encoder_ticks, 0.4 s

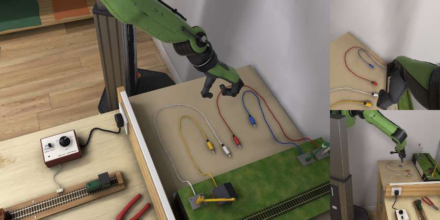R joints -46 68 105 -18 45, 330 -454 167, 13 -27 -95, 96 28 5, 31, tips 16 14 110, 16 77 109, 6 44 74, -10 40 66. Torso joints 930. Base. Camera 198 -984 841, -3 56 -83, 98 16 7
1528,2821,3243,1840,2562,31,16,14,110,16,77,109,6,44,74,-10,40,66,930,0,0,2048

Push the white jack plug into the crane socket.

1600,2804,3141,1935,2313,16,17,22,107,17,67,108,6,44,75,-10,40,66,928,0,0,2048
